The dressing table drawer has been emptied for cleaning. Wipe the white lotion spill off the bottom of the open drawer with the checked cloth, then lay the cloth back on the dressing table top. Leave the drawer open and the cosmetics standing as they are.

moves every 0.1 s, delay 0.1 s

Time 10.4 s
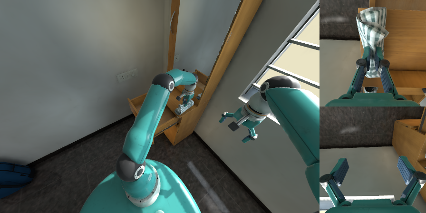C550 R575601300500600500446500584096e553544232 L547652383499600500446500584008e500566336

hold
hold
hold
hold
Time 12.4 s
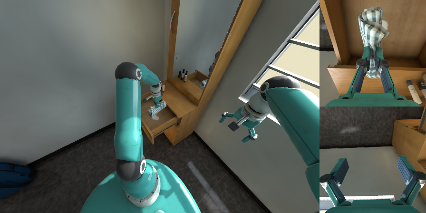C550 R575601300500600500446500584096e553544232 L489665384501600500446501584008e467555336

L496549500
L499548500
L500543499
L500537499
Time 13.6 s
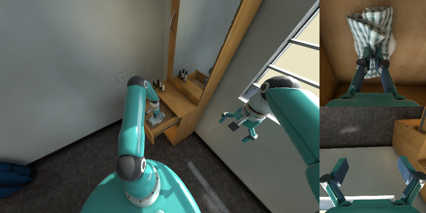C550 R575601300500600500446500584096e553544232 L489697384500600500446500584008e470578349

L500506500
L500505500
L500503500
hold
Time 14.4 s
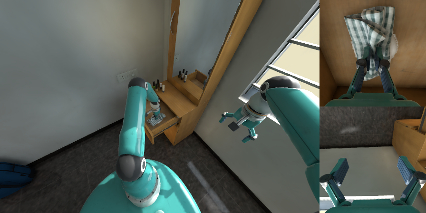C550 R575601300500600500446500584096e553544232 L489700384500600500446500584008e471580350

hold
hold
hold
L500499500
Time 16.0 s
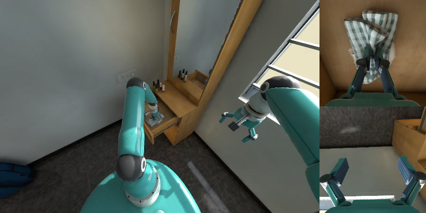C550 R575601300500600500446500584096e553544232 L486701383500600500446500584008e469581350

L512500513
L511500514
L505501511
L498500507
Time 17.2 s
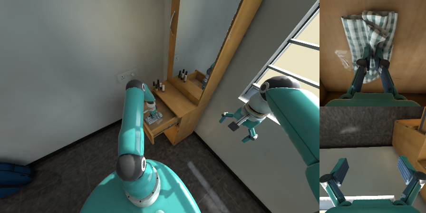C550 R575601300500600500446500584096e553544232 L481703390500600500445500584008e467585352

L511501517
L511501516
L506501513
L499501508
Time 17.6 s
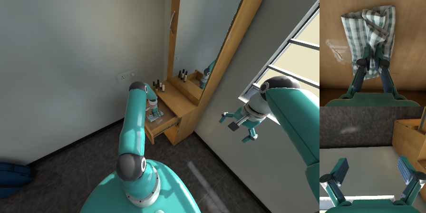C550 R575601300500600500446500584096e553544232 L485703396499600500445500584008e470589353

L491501503
L485501498
L488501497
R499499500
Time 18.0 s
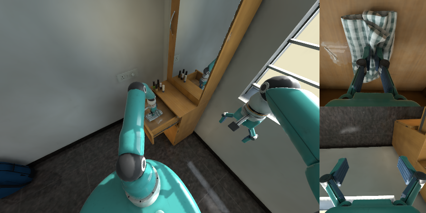C550 R575601300500600500446500584096e553544232 L481703396500600501445500584008e467588353

hold
hold
hold
hold
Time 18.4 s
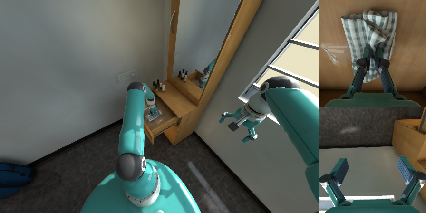C550 R575601300500600500446500584096e553544232 L480703396500600500445500584008e467588353

hold
hold
hold
hold
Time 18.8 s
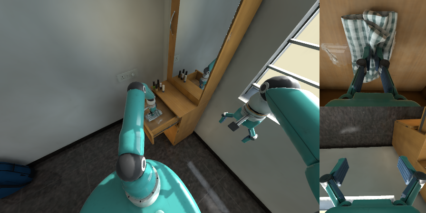C550 R575601300500600500446500584096e553544232 L480703396500600500445500584008e467588353

hold
hold
hold
hold
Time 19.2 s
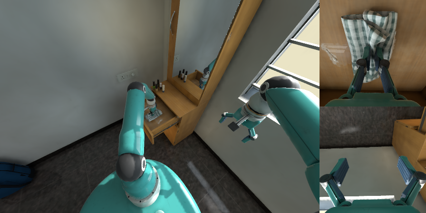C550 R575601300500600500446500584096e553544232 L480703396500600500445500584008e467588353

hold
hold
hold
hold
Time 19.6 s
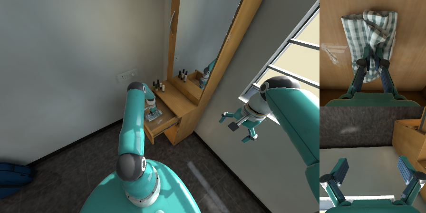C550 R575601300500600500446500584096e553544232 L480703396500600500445500584008e467588353

hold
hold
hold
L499490499499501500500
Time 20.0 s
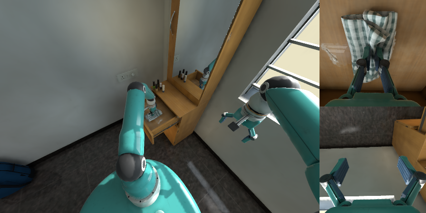C550 R575601300500600500446500584096e553544232 L480703396500600500445500584008e467588353

L499478499
L499466500
L497460503
L489468512
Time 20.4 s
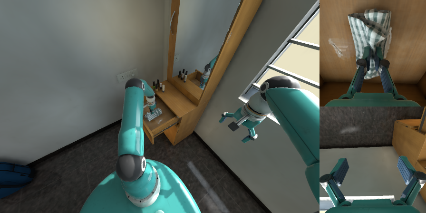C550 R575601300500600500446500584096e553544232 L479688397500600500446500584008e466579350

L480482520
L480503520
L486519515
L493525507
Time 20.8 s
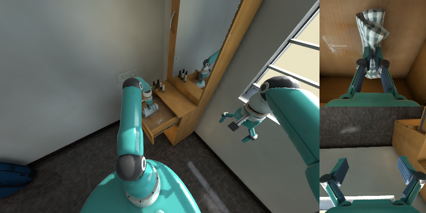C550 R575601300500600500446500584096e553544232 L473690404500600499446501584008e463584351

L497522502
L499515500
L500510500
L500508500
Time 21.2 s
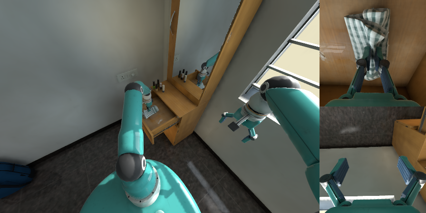C550 R575601300500600500446500584096e553544232 L472698405500600500446500584008e464590353

L500508500
L499508499
L499507500
L500504500
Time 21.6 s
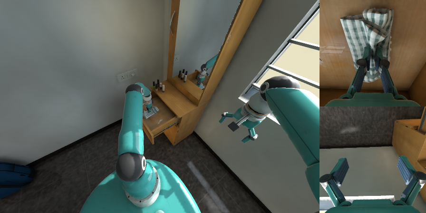C550 R575601300500600500446500584096e553544232 L472702405500600500446500584008e464593354

hold
hold
hold
hold
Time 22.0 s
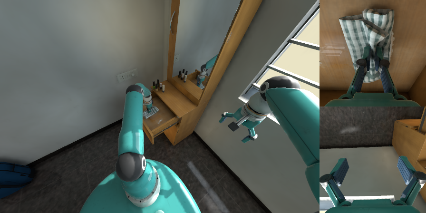C550 R575601300500600500446500584096e553544232 L472702405500600500446500584008e464594354

hold
hold
hold
L502500502
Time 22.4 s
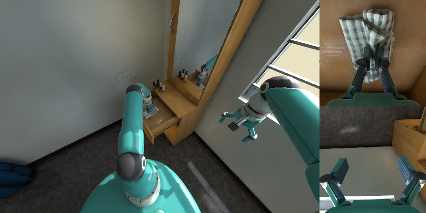C550 R575601300500600500446500584096e553544232 L472702405500600500446500584008e464594354

L509500506
L512500507
L507500504501500500500
L500501498
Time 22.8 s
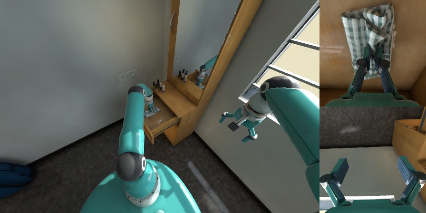C550 R575601300500600500446500584096e553544232 L475702407500600500446500584008e466596354

L493501493
L488500491
L487500490
L489501491
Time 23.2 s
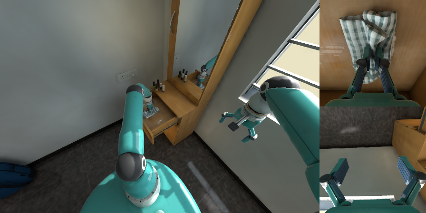C550 R575601300500600500446500584096e553544232 L471703404500600501446499584008e463593353

hold
L501500499
L507501503
L513501505
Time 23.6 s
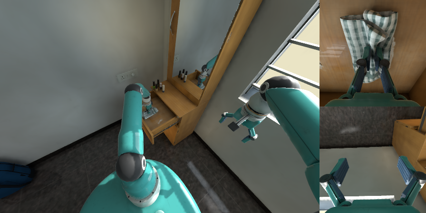C550 R575601300500600500446500584096e553544232 L472703404500600500446500584008e463593353

L518501505
L518502501
L514501496
L506501491
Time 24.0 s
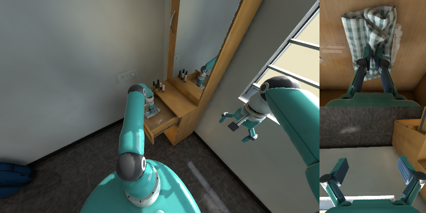C550 R575601300500600500446500584096e553544232 L478703404500600501446499584008e467594354

L498502486
L493502482
L491501480
L494501482
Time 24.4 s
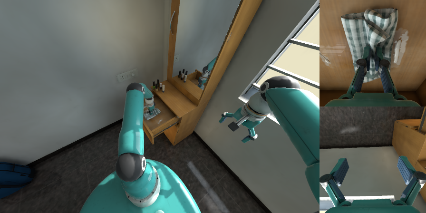C550 R575601300500600500446500584096e553544232 L475703397500600501446499584008e465589353

L499502487
L506501491
L513501495
L518501499
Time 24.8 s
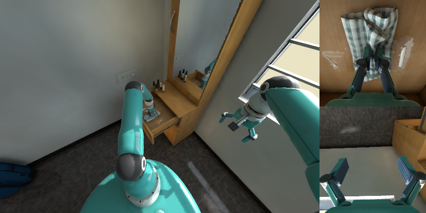C550 R575601300500600500446500584096e553544232 L479703394500600501446499584008e466587352

L520501501
L519501500
L513501496
L506501491
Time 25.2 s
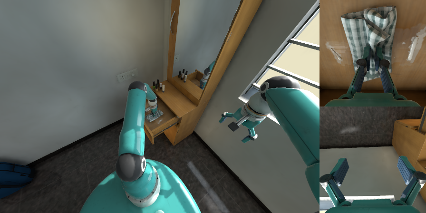C550 R575601300500600500446500584096e553544232 L484703394499600501446499584008e469587352

L498501485
L494501485
L495501490
hold
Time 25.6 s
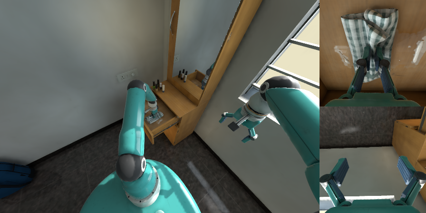C550 R575601300500600500446500584096e553544232 L483703389500600501446499584008e468584352

hold
hold
hold
hold
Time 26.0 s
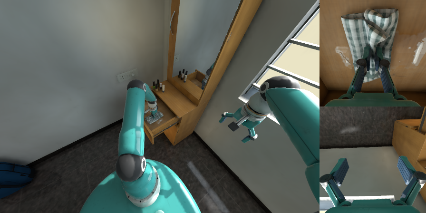C550 R575601300500600500446500584096e553544232 L483703389500600501446499584008e468584352

hold
hold
hold
hold
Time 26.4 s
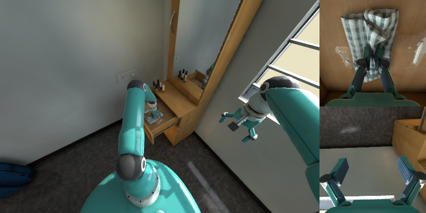C550 R575601300500600500446500584096e553544232 L483703389500600501446499584008e468584352

hold
hold
hold
hold
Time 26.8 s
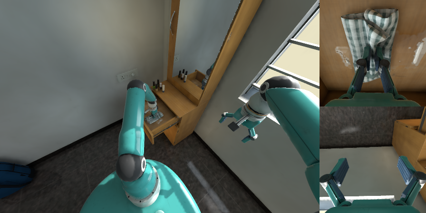C550 R575601300500600500446500584096e553544232 L483703389500600501446499584008e468584352

hold
hold
hold
hold
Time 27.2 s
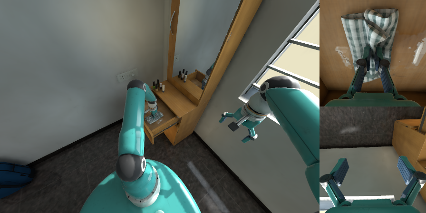C550 R575601300500600500446500584096e553544232 L483703389500600501446499584008e468584352

hold
hold
hold
hold
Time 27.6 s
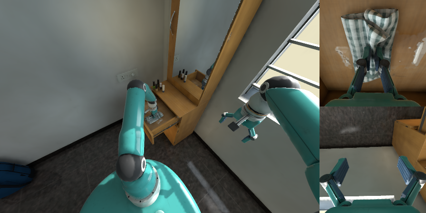C550 R575601300500600500446500584096e553544232 L483703389500600501446499584008e468584352

hold
hold
hold
L500490499
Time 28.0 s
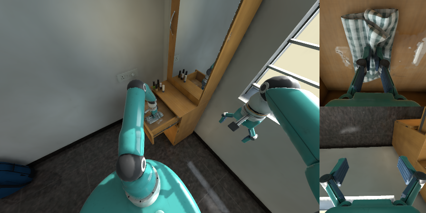C550 R575601300500600500446500584096e553544232 L483703389500600501446499584008e468584352

L500477498498500500500
L500463500
L499456501
L495455506
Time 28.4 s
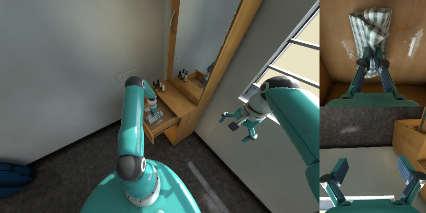C550 R575601300500600500446500584096e553544232 L483689389500600500446500584008e467574348

L491461512
L484476524
L477491533
L473498538
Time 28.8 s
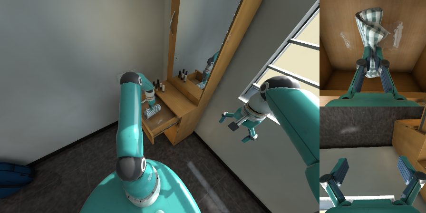C550 R575601300500600500446500584096e553544232 L477678399500600499446501584008e464572347

L474500538
L476507535
L479516530
L487527518
